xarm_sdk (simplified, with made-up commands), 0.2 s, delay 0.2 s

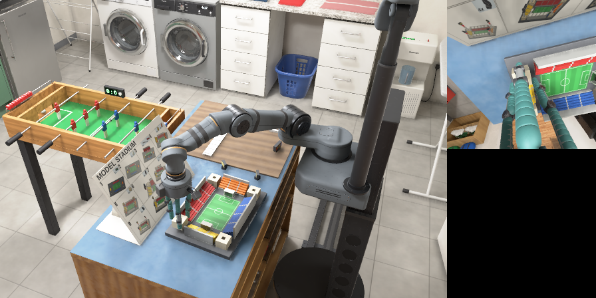R 487 447 72, -1 0 -100, 46 -89 -1, 49. Base. Camera -68 1370 1173, 31 -74 -60, -92 -39 1
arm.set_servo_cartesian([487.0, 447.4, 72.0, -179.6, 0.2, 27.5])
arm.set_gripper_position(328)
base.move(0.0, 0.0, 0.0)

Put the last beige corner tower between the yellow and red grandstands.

arm.set_servo_cartesian([488.2, 446.6, 70.6, -179.6, 0.2, 27.5])
arm.set_gripper_position(264)
base.move(0.0, -0.2, 0.0)
